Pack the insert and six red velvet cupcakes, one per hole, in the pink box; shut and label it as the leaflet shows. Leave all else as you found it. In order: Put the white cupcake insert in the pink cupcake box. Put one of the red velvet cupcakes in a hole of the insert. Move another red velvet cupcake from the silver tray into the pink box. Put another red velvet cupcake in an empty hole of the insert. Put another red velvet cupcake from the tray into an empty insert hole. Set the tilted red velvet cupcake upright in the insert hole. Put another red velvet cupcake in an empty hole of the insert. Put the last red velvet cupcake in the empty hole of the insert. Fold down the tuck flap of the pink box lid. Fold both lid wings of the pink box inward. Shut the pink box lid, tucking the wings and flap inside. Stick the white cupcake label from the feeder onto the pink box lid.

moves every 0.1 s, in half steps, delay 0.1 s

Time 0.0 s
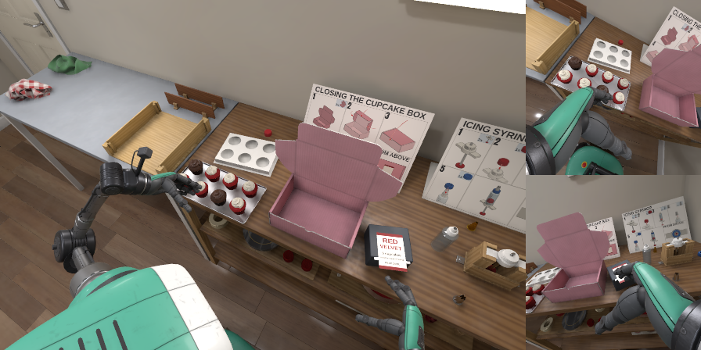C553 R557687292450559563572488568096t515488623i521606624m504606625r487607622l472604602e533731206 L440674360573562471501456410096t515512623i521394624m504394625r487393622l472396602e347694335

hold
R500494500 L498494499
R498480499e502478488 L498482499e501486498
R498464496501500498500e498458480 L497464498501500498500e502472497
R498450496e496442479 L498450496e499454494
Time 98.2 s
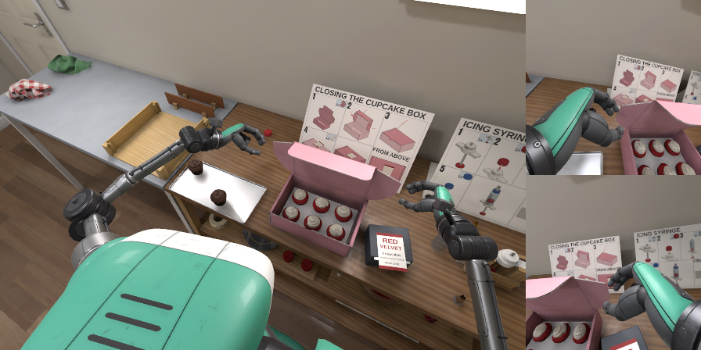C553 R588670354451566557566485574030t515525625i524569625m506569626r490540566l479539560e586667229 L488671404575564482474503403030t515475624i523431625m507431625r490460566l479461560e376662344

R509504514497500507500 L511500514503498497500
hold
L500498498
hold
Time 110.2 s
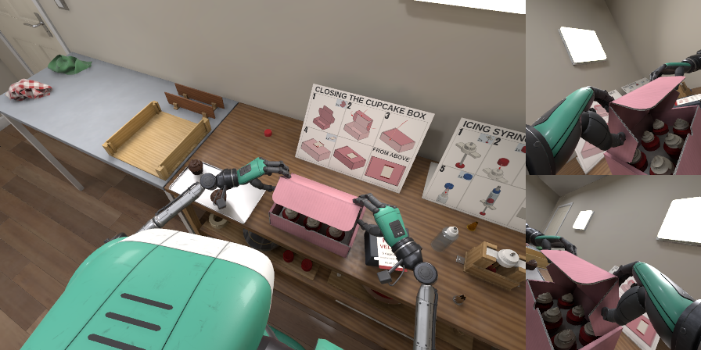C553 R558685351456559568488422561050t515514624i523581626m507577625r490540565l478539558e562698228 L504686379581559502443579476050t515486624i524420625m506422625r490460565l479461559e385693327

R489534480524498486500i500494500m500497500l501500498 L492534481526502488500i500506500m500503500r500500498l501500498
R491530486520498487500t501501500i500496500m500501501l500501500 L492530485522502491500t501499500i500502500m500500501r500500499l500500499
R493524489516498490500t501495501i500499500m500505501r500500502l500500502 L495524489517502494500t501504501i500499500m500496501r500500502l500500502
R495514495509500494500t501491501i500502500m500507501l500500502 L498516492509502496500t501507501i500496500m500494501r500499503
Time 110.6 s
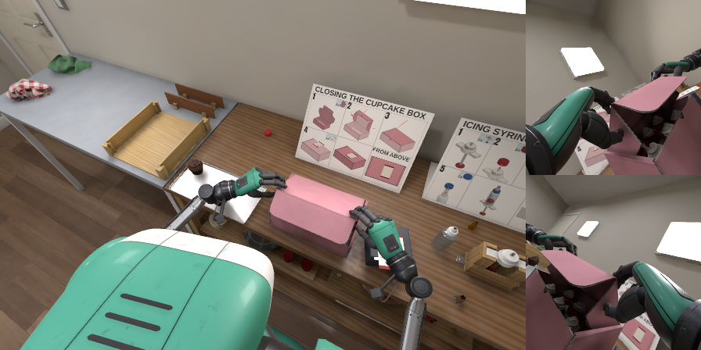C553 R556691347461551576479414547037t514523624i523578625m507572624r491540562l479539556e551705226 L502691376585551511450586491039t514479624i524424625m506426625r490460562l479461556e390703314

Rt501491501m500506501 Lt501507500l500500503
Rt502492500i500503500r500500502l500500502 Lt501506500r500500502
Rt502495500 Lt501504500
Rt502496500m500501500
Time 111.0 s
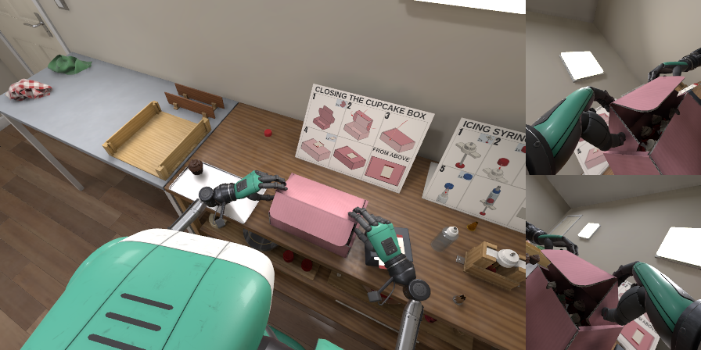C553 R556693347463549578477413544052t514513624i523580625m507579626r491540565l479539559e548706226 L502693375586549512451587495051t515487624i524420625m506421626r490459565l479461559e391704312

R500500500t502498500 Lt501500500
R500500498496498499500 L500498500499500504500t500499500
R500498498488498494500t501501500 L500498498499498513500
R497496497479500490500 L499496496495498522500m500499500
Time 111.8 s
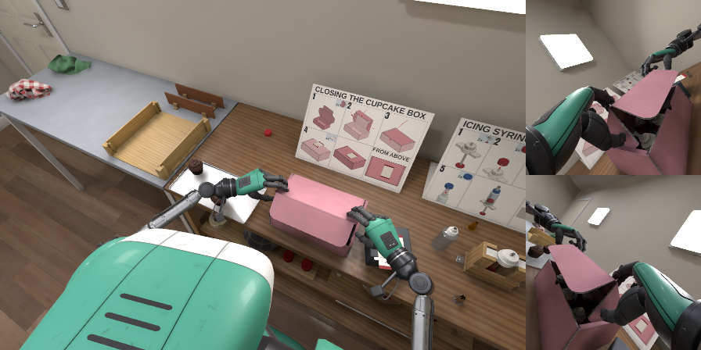C553 R555693345466568565471427562054t515512624i523582625m507581626r491540566l479539559e560699222 L502694374573568509433573490053t515487624i524419625m506420626r490460566l479461559e381693323

R495492495464504502500e559444499 L499492494476494528500i500501500
R497490497464504506500e549452507 L499492496473494525500t500501500i500501500m500499500
R497488497465506510500 L497488497470494521500
R497492497466506514500t500499500i500500499m500502500 L497492497470494519500t500502500i500499500m500498500
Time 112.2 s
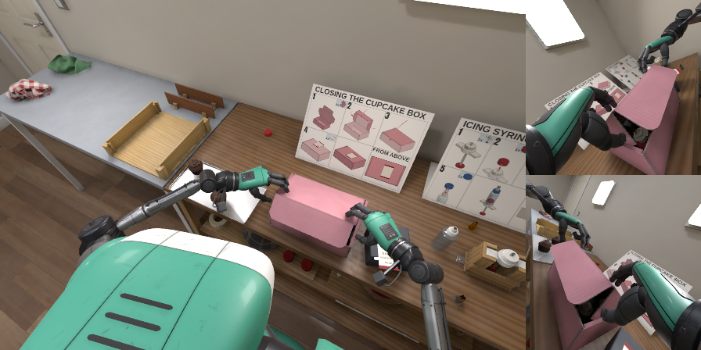C553 R555692344466582546474445579054t515512624i524582626m507581626r491540566l479539559e572687222 L501693372558582499420556476054t515487624i524419625m506419626r490460566l479461559e377680334

R499492496466506514500 L497490497470494519500
R500492498467506516500t500497500i500502499m500503500 L499492496468494520500t500503500i500497500m500497500
R499492496469508515500i500502500 L499492496467492518500t500502500i500498500
R497492497469510515500t500496500i500504500m500503500 L499492496469490515500t500503500i500497500m500496500
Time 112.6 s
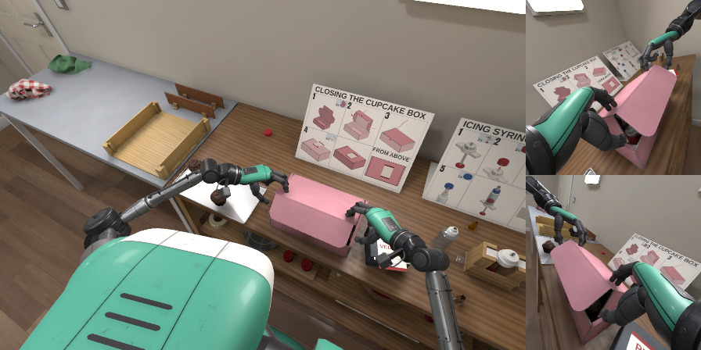C553 R554691342458587527483463591058t515511624i524583625m507583626r491540566l479539559e578681226 L500692371546587482415537462058t515490624i524417625m506417625r490460566l479461559e380678339

R497490497471514515500 L499490494471486515500i500498500
R495490497473516517500t500497500i500503500m500503500 L499490494473482515500t500504500i500497500m500497500
R493490497475520514500 L501490494474480512500
R491492498481524515500t500499500i499500500m499500500 L503492493477476507500t500501500i500499500m500501500
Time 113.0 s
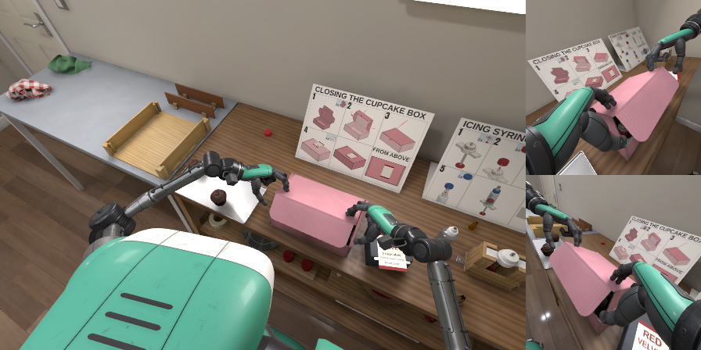C553 R553689341451586514496482598065t515507624i524587625m507588625r491540566l479539559e581678230 L499690370540586468417519447065t515493624i524414625m506412626r490460566l479461559e383676342

R491496498493528516500i500499500 L504496491483472498500
R491500498502530516500t500504500i500498500m500498500 L504502493488470491500t500496500i500502500
R489502498508532515500t501509500i500496500m500496499r499501499l500500499 L506504492492468485500t501491500i500504500m500504499r500500498l500500499
R490502500511534512500r500500497l500500497 L506504492496466484500r500500497l500500498
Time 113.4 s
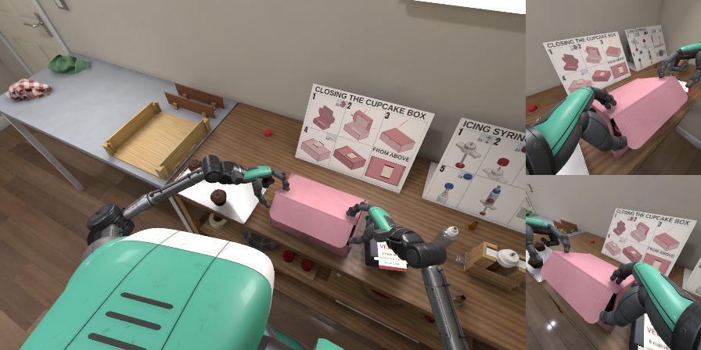C553 R552688341445582519515487598065t515507624i524586625m506588626r491540566l479539559e581677227 L500689368547582466428513432065t515493624i524413625m506412625r490460566l479461559e382676341

R490504500512534509500t500499500i500499500m500498500r500500501l500499500 L506506490500466484500t500501500i500501500m500503500r500500501l500500501e486526468
R490506500517526504500m500498500l500500501 L504508493507472484500t500504500
R492510500525518494500m500499501r500500502 L505512495519482483500m500502501
R494514499530510487500t500499500i500499500m500497500 L503514497527490483500t500501500i500501500m500504500
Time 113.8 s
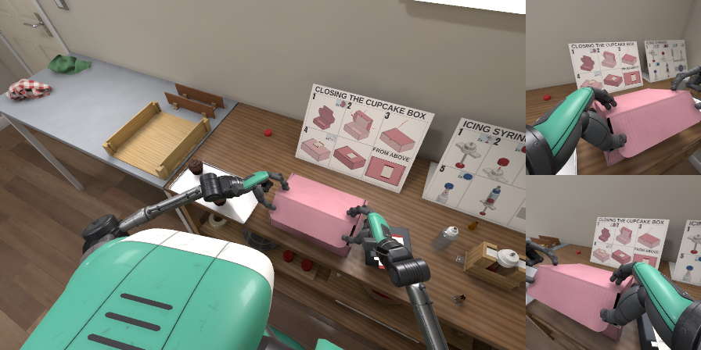C553 R550689342447575539537480591058t515511624i524584625m506585625r490540566l479539559e578679219 L502689367562575479447521418059t515489624i524416625m507414625r490460566l479461559e379681335

R498516500531506485500t500501500m500498500 L501516498531494483500t499496500i500502500m500501500r500500499l500500499
R500514502533502484500m500499500 L502516501533496482500t499491500i500504500m500502499r500500498l500500498
R500514502533500484500t500508500i500496500m500497500r500500499l501500499 L503516503533500482500t499491500i500504500m500502500r500500497
R503512503531500485500t500509500i500496500m500496500r500501498 L503516505533502482500t500492500i500504500m500503500l500500498
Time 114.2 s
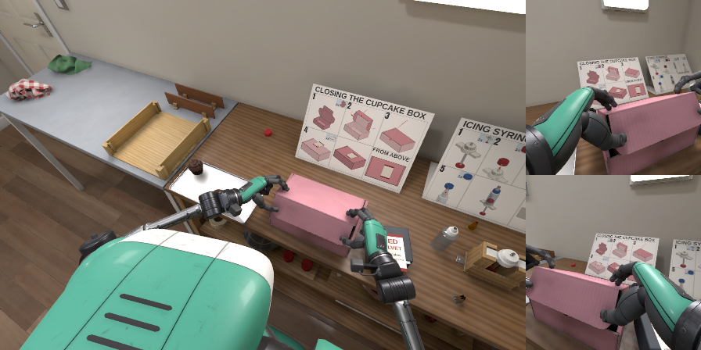C553 R549691343457568560538453580058t515510624i524583625m506583625r490540566l478539559e571684212 L503692367574568499456546423054t516487624i524419625m507417625r490460565l478461559e377687326

R503512505531500485500t500510499i500495500m500496499r500500497l500500498 L502514508533502482500t500493499i500504500m500504500
R503512505530498487500t500509499i500494500m500494499l500500498 L502514508529500483500t500494500i500504500m500504500
R503510503524498490500t500505500r500500497l500500498 L502512508524500486500t499494500i500504500m500504500
R502506501517498494500m500495500 L501510506517502492500t499495500i500503500m500504500r500499499
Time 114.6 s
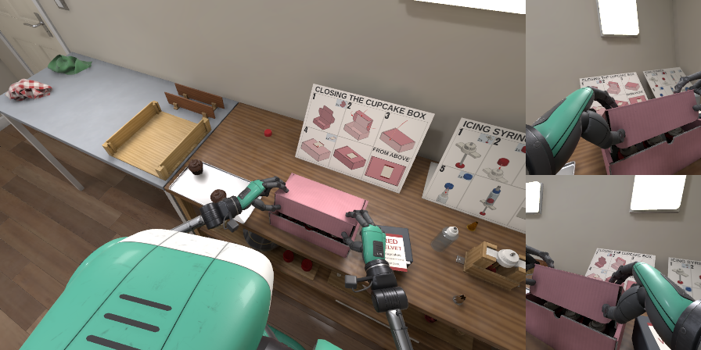C553 R550693344463557573531434568042t516521624i524576625m506579625r490540563l479539557e567686209 L503693368582557511463566435043t517480624i524423625m507420625r490460563l478461557e377694317

Rt500504500i500497500m500495500l500500499 Lt498495499i500504499m500505499l501499499
Rt500506499i500496500m500494500r499501498l500501498 Lt498495499r499499498
Ri500496500r500500497 Li500504500m499505499l500499498
Rt499503500r500501497l500501498 Lt499495499r500500497l500500498
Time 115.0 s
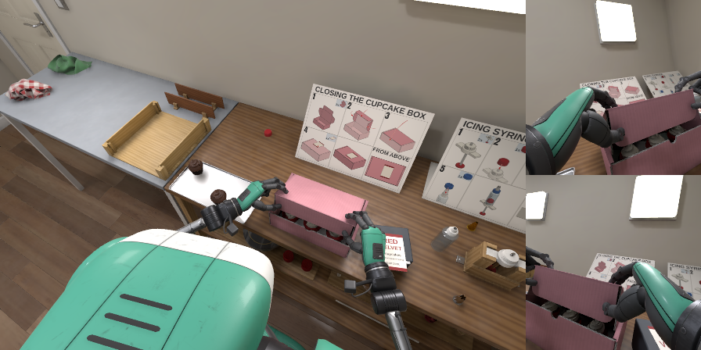C553 R550693344463554576530429564036t516523624i524573625m507575625r490541561l479540555e568686209 L504694369583554513464571439039t516478624i524426625m507423625r490459562l479460556e378695314

Rt499501500 Lt499496499i500502500m499503500l500500498
Rt499500500i500499500m500497500r500501500 Lt499498500i499500500m500501500
R501502504t499499500m500498500r500500502l501499501 Lt499499500i500499500
Ri500501500r500500503l501499502 Lt499500500r500500501l500500501
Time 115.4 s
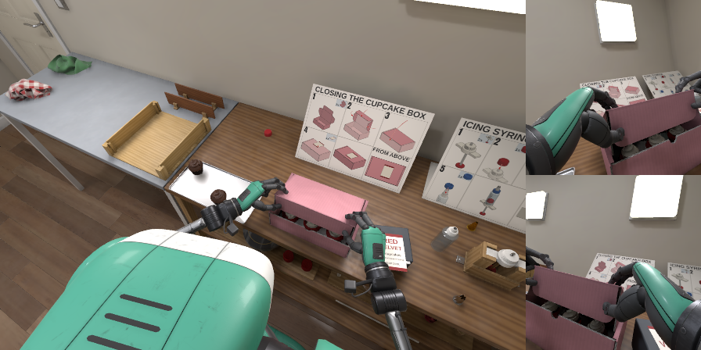C553 R550693344463554576530429564035t515523624i524572625m507574625r490541559l478541554e568686209 L504694369583554513464571439038t516478624i524427625m506424625r490459560l478460554e378695314

Lr500500502
Rt500499500m500499500r500499502l500500502 Lt499500500m500500501r500500503l501500502
Rr500499502l500500502 Lt499500500l501501502
Rl500500501 L500502502500500498500m499500500
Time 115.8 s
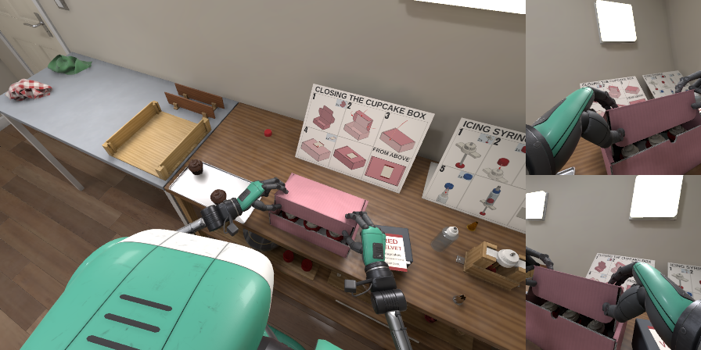C553 R550693345463554576530430564037t516522624i524573625m507574626r491541562l479540556e568686209 L504694369583554513464571439039t516479624i524426625m507423625r490459562l479460556e378695314

R498508499503500497500t500501500m500499500r500501500 L500508498503500497500t499500500m500501499r500500499l500500499
R495516495505502497500t499500500i500501500m500501500r500501499l500500499 L499514494506500499500t499500500m500500499
R492522492500502498500t500499500i500502500m500502500 L497518488502498501500t500501500i500499500
R490520490494502501500t499500500i500501500m500501500r500500499 L497518486495498505500
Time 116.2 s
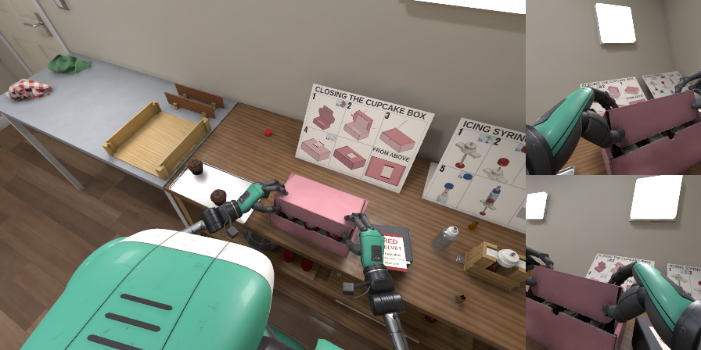C553 R550695344465553577529428563038t516521624i524573625m507575626r491541562l479540557e567687208 L503696368583553515464572441041t516480624i524426625m506423625r490459562l479460555e378696312

R490516490484502504500t500499500i500501500 L497514486488498509500
R492510494479502509500t500497500i500503500m500501500 L497508488482500510500t500501500i500497500m500499500
R494506493476502512500t500496500i500504500m500502500 L496504493478500511500t500501500m500499500
R494504493478502511500t500497500i500503500m500501499 L496502493478500511500t500502500i500497500m500498500
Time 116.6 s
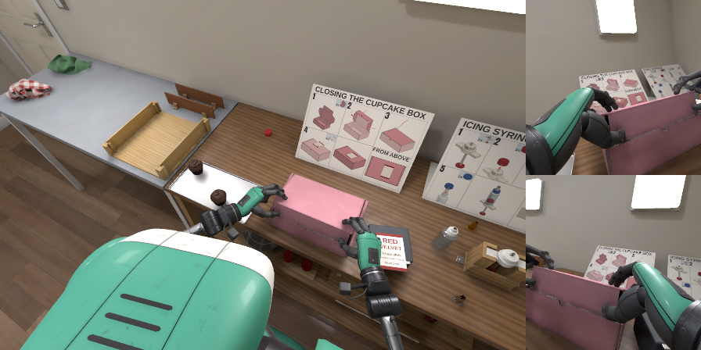C553 R548698342464560571533437570044t515519624i524576625m507579626r491541562l479540556e564689207 L502699365580559510461564434044t516482624i524424625m506421625r491459561l479460555e377696312

R494506493482500510500t500495500i500504500m499502499r500500502l500500501 L496504491480500511500t500503500i500497500m500497500
R496510493487500507500t500497500i500502500l500500502 L496508491485500508500
R496516491492502502500t500496500i500504500m499502499 L496516491495498505500t499505500i500496500m500496500r500500502l500500502
R493524489497504495500t500497500r499500502l500500502 L496524491503496505500
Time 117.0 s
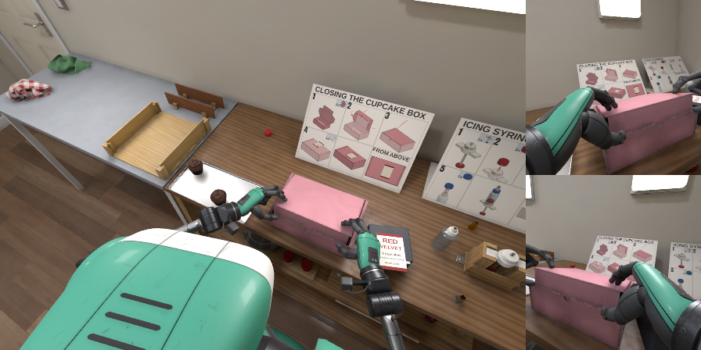C553 R547700340460565565537447576052t515515624i524579625m507584625r491541563l478540557e563689207 L501700364576565503457553427050t516484624i524421625m507417625r491459561l479460555e375692316

R493528489502506489500t500496500i500503500m499500500 L495528489509494504500t499504500i500497500m500497500
R494530491504506489500t500498500 L496530491511494504500r499500502l500500502
R495532495502506489500m499497500r500499501 L498532492510494506500
R497530497498504492500t500502500i500499500m500499500l501499501 L499530496506494507500t500498500i500501500r500501503l500501502
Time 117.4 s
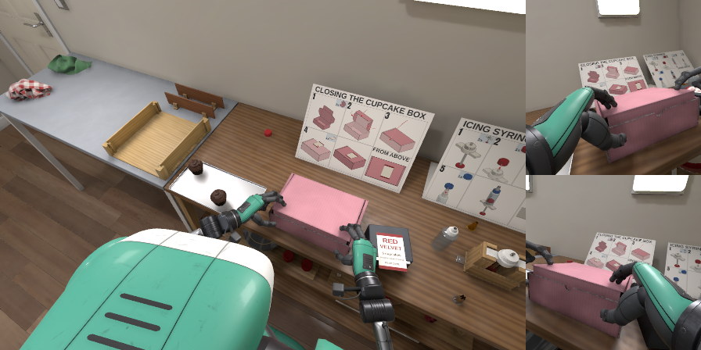C553 R546706338467567567536444574059t515511624i524583625m506588625r490541565l478540559e557693204 L500706362574567510459556428059t515489624i524418625m507413625r490459564l478460558e376696309

R498526499495504495500t500507500i500497500m500497500l501500500 L500526498t500493500i499503500m499503500r500501501l501501501
R500520498t500508500i499496500m500496500r500500498l501500498 L500518498501498504500t500491500i499504500m499504500r500500498l501500498
Rr500500497 L501510498r500500497
R500504500498500500500t500496500i500502500m500494500r500500501l500500501 Lt500505500i500498500m500506500r500500501l500500501
